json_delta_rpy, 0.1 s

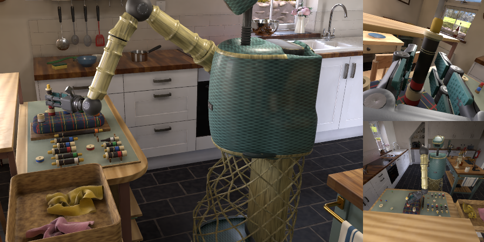R 904 -253 159, 78 -62 0, -62 -78 1, 35. Base. Camera 724 1599 741, -22 -91 -36, -97 23 1

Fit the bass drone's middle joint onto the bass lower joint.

{"arm": {"position": {"x": -3.0, "y": 2.5, "z": 0.5}, "rotation": {"roll": 0.2, "pitch": 0.1, "yaw": 0.0}}}
